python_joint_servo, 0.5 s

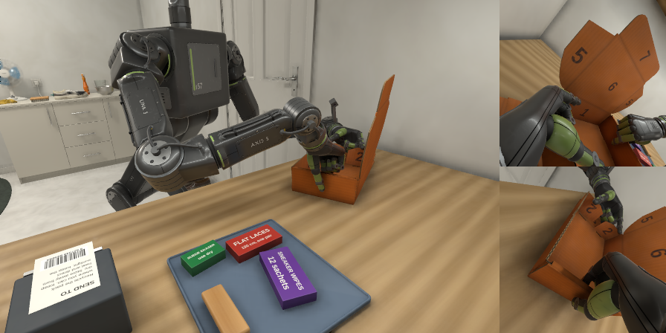R joints 44 31 -46 97 67 -70 -40, 496 -84 38, 19 -2 -98, 18 98 1, 3, tips 14 31 125, 17 53 123, 7 45 58, -10 43 56, -22 42 51. L joints 15 14 4 84 93 -64 9, 514 126 84, -9 -99 -11, -100 9 -2, 69, tips 15 12 123, 15 -101 125, 7 -43 74, -9 -40 66, -22 -39 60. Torso joints 373. Base. Camera 610 -737 349, -42 83 -38, 90 44 -3
right.servo_j([0.760, 0.549, -0.796, 1.690, 1.163, -1.225, -0.693])
right.gripper.move(0.003)
right.move_thumb(0.014, 0.031, 0.125)
right.move_index(0.017, 0.053, 0.123)
right.move_middle(0.007, 0.045, 0.058)
right.move_ring(-0.010, 0.043, 0.056)
right.move_little(-0.022, 0.042, 0.051)
left.servo_j([0.258, 0.246, 0.066, 1.463, 1.621, -1.124, 0.149])
left.gripper.move(0.069)
left.move_thumb(0.015, 0.012, 0.123)
left.move_index(0.015, -0.101, 0.125)
left.move_middle(0.007, -0.043, 0.074)
left.move_ring(-0.009, -0.040, 0.066)
left.move_little(-0.022, -0.039, 0.060)
torso.move(0.373)
base.move(0.000, 0.000, 0.000)

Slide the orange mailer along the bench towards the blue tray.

right.servo_j([0.756, 0.553, -0.791, 1.693, 1.173, -1.226, -0.693])
right.gripper.move(0.000)
right.move_thumb(0.016, 0.049, 0.120)
right.move_index(0.018, 0.048, 0.121)
right.move_middle(0.007, 0.045, 0.063)
right.move_ring(-0.010, 0.043, 0.057)
right.move_little(-0.022, 0.042, 0.050)
left.servo_j([0.261, 0.259, 0.066, 1.508, 1.609, -1.122, 0.205])
left.move_thumb(0.014, 0.012, 0.123)
left.move_index(0.015, -0.106, 0.123)
left.move_middle(0.006, -0.044, 0.074)
left.move_ring(-0.010, -0.040, 0.066)
left.move_little(-0.021, -0.039, 0.059)
